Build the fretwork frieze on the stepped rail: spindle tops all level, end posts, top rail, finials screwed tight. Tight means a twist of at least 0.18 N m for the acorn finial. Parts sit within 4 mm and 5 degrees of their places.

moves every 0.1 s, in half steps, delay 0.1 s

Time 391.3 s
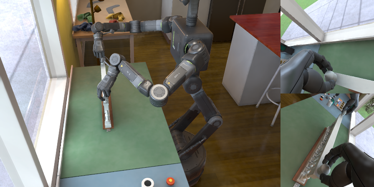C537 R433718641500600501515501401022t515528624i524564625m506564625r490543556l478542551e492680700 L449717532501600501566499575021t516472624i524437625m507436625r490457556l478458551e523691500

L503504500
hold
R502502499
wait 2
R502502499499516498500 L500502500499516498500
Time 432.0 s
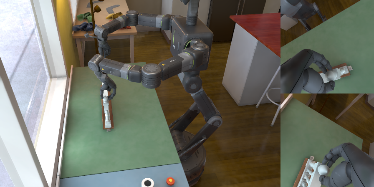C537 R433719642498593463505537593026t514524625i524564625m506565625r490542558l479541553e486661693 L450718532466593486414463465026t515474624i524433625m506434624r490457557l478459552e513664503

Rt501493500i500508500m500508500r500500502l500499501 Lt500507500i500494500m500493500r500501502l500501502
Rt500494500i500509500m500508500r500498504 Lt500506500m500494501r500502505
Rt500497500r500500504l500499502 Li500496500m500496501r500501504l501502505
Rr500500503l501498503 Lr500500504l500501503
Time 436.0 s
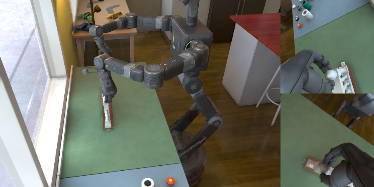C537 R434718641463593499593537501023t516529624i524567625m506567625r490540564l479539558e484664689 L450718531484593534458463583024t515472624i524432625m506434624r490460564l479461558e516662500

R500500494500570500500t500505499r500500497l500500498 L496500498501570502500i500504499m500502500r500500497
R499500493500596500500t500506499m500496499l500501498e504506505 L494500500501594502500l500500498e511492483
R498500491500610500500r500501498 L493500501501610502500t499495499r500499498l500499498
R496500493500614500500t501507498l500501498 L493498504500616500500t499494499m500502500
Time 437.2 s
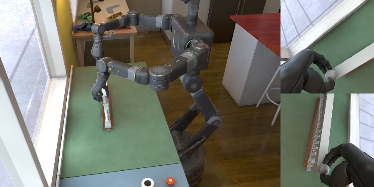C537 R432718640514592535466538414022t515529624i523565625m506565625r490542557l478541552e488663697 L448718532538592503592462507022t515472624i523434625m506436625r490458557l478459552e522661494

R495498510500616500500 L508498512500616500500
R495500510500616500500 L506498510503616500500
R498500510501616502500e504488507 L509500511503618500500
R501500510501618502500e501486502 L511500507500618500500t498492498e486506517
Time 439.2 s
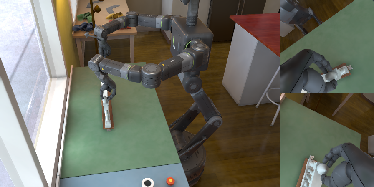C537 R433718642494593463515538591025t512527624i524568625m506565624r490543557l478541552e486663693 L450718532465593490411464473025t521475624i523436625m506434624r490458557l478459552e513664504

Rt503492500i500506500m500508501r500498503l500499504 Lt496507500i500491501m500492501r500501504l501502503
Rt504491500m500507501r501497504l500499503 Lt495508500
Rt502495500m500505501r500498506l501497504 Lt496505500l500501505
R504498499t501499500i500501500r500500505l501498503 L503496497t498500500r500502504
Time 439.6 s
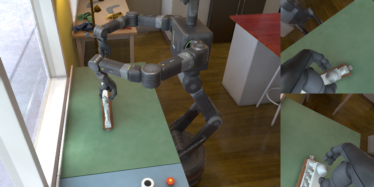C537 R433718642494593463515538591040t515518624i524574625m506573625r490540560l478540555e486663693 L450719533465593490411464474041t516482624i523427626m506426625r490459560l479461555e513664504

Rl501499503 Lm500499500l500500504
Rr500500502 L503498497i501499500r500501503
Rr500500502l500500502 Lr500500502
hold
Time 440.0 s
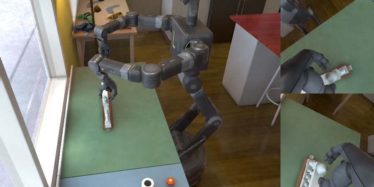C537 R433718642494593463515538591041t515518624i524574625m506574625r490540565l479538558e486663693 L450718532465593490411463473041t515481624i524426626m506425625r490460564l478461559e513664503

Rl500501501 Lr500499501
R500498500500496500500 L503498500500492500500
R500498500500482500500 L501498502500474500500
R500498500501462502500 L500498503500446500500
R497498500501440502500e503490510 L498498507498416501500e503500497
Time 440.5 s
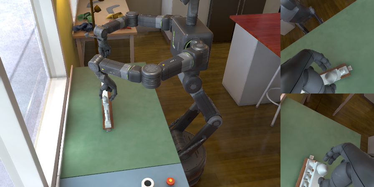C537 R433718642496593462511538592041t515518624i524575625m506574625r490540566l478539559e486663693 L450719532466593487412464468041t515481624i524425626m506425625r490460566l478461559e513664503

R494498500500426500500 L496496508498396501500
R494496500500420500500 L495496507498386501500
R494498500500418500500 L494498505500382500500
R495498497500418500500 L493498504500382500500e513502484
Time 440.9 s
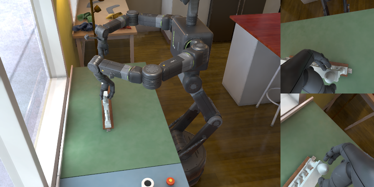C537 R432718642512593464472538588041t515518624i524575625m506574625r490540566l478539559e487661695 L450718533479593469446463425041t515481624i524425626m506425625r490460566l478461559e514665502

R496498495500418500500 L491496502500382500500e516496481
R498498494500418500500 L492496499498384501500e519492479
R499496496498418501500 L493498498498384501500
R498498494498418501500 L495498497500382500500
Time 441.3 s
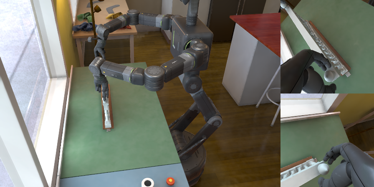C537 R432718641529593475431538562041t515518624i524575625m506574625r490540566l478539559e488661698 L449718533506593463512462408041t515481624i524425626m506425625r490460566l478461559e517665499

R499498496498418501500 L493498495500382500500e516490481
R500498494500418503500e505500509 L495498494501382502500
R502498493501418507500 L496496493504382507500
R505494493500418518500 L502494490507382518500
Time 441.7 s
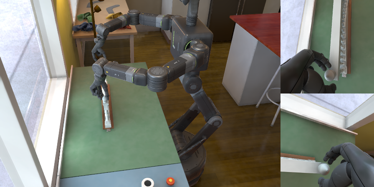C537 R431719641537593492409538519041t515518624i524575625m506574625r490540566l478539559e489662700 L448719532530592476572462442041t515481624i524425626m506425625r490460566l478461559e520663495

R509500495496418527500 L506500492505384527500e540518464
R512498498492420531500e531512549 L510500494500386531500e528526474
R511496501487420532500t500504500i500496500m500496500e534510553 L510498499496386532500t500496500i500505500m500504500
R510498502485420529500t500509500i500490500m500491500 L508496501490384532500t500491500i500506500m500510500
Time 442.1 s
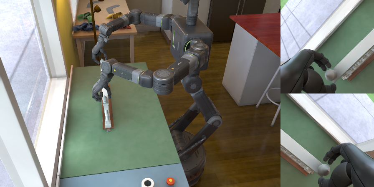C537 R432719640523597507408524469041t515518624i524575625m506574625r490540566l478539559e493663706 L449719531525597501597476506041t515481624i524425626m506425625r490460566l478461559e527664489

R507500505482424525500t500501500i500499500m500499500 L507498502486390527500t500490500i500507500m500510500
R504500505483436520500t500506499i499498499m500498499r500500499l501500499 L503496503485408523500t500496500i500507499m500506499
R502498506486454514500t500501500i500496500m500496500r500500501l501500500 L503498503486432514500t500497500m500503500e461498538
R503498503492474506500t500503500i500496500m500495500r500500501 L501498502492462506500i499502499m500502499
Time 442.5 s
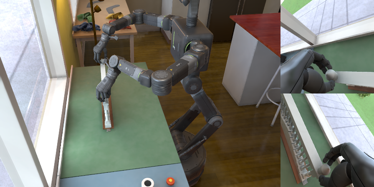C537 R432719641504600503431505427031t515524624i524570625m506570625r490540566l479539559e499666715 L449718532504600503573495568024t514473624i524433626m506435625r490460566l478461559e523666492

R504498499497490503500t500502500i500496500m500496500l500500501 Lt502493498i499502499m500503499r500500498l501500498
Rt500503501i500501500 Lt502492498r500500497
Rt500500501m499500500 Lt502491498i500503500m500504499r500500497l501500497
Rt500502499i500498499m500498499r500500499l500500499 Lr500500497
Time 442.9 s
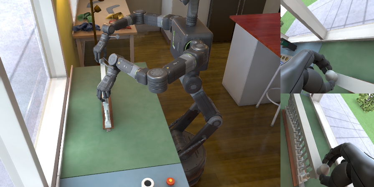C537 R432719641500600500440500420024t515526624i524566625m506565625r490540567l479539560e500667716 L449719532501600500560499580022t514473624i524434625m506436625r490460564l479461558e520665495

Rt500504498i499496499m500497499r500500497l500500497 Lr500500497l500500498
Rt500503499 L502500499r500500497l500500498
R502500499t500504500r500500497l501500497 L500500500r500500497l500499498
Ri500497500r500500497
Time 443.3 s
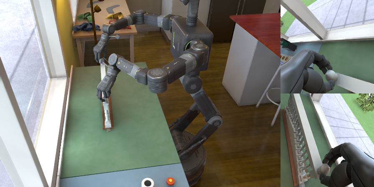C537 R432719641500600500440500420023t515527624i523566625m506565625r490540564l479539557e500667716 L449719532501600500561499580022t514472624i524435625m506436625r490460560l479460555e520665495

Rt501505499m500497499r500500497l500501498 Lt502492498r500499498l500499498
Rr500500497l500501498
Rt501506498i500496499m500496499r500501498l500501498
Rt501507498m500495499r500501498l500501498 Lt502491498i499503499r499499499l500499499
Rt502519494i498490497m500490496l500500499 Lt503479493i498509497m500509496r499499500l501500500
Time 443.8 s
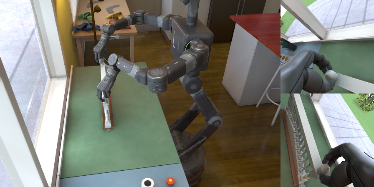C537 R432719641500600500440500420022t515528624i524565625m506564625r490541559l478541553e500667716 L449719532501600500561499580022t514472624i524435625m506436625r490458557l478459552e520665495

Rt504533487i497484494m499484493r500501499 Lt505466486i497516495m499516493l500500501
Rt505539481i497480492m499480490r500501498l500500499 Lt507459480i497520493m499520490r500499500l501500500
Rl500501499 Lr500499499l500500499
R503498500500512500500t505539481i497480492m499480490l500501499 L502500499500512500500t507459480i497520492
R503498500500528500500m498479490r499501499 L500500500500528500500m498520490r500499499
R503498500500542500500l500500499 L501500502500542500500
R501498502500546500500 L501500502500548500500
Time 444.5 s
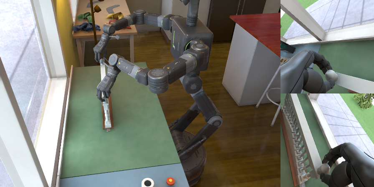C537 R432719641500600500434500425019t514530623i524564625m505564625r490542557l478542552e500667716 L449719532501600500566499575019t516471624i523435625m507438625r490457557l478459552e521665494

R501498502500548500500 L501500502501548502500
R501498502501548502500 L503500503501548502500t502460480i498522492m500518491r500500499l500499499
R501500502501548502500 L501500504501548502500
R503500503500548500500t511537482i495479492r500500499 L502500506500550500500e529496478
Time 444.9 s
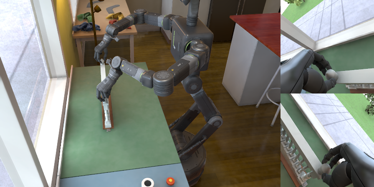C537 R432719641500600500415500447017t510531623i525563625m502563624r489543557l478542551e501666716 L449719531501600500585499553018t521470624i522434625m506439624r490457556l478458551e527666489

R503500503500548500500 L504500507500550500500t496460480
R503500503500548500500 L504500507500550500500
R503500503500548500500 L504502507501550502500t492461480i499524491
R505500503500548500500t514538482 L505500509501550502500
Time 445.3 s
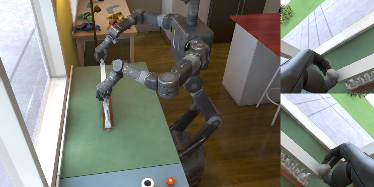C537 R432719640500600500403500475017t509531623i523563625m502563624r490543556l478542551e499666714 L449719531501600500597499526018t524470624i522434625m506440625r490457556l478458551e532665485

R504500505502536499500 L505500509500538500500t490461481m499515492
R502500506502520499500t516538481 L502500509500522500500i498523492
R502500506
Lt489461480i497522492
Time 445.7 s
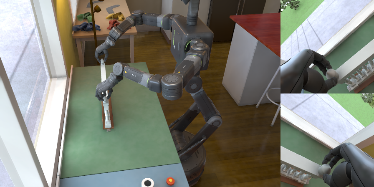C537 R433719640500600500400500497017t508531623i523562625m502563624r490543556l478541551e497667711 L449719531500600500600500503018t524470624i524434626m506440625r490457556l478458551e536665483

hold
Rt512526491i498486495m503485494 Lt496473490i497514496m499510495
Rt503506499i499497499m501497499 Lt498494498i500504499m500503499
Rt500499500i500501500m499500500 Lt500501500i501500500m501499500
Rt500499500i499501500m499501500 Lt500501500i501499500m501498500
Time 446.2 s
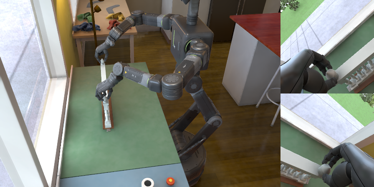C537 R433719641500600500400500498019t508530623i524563625m503564625r490543556l478541551e496667711 L449719531500600500600500502019t523470624i524434626m505440625r490457556l478458551e536665483

Rt500499500i499501500m499502500 Lt500501500i500498500m501498500
Rt500498500i499501500m499502500 L504500507t500501500i500498500m500498500
Rt502492500i499506500m500507500r500499502l500500501 Lt498506500i500494500m500492500r500501502l500501501
Rt504489500i500511499m502511500r501497503l501497503 Lt494512500i499491500m500485500r500503503l501503503
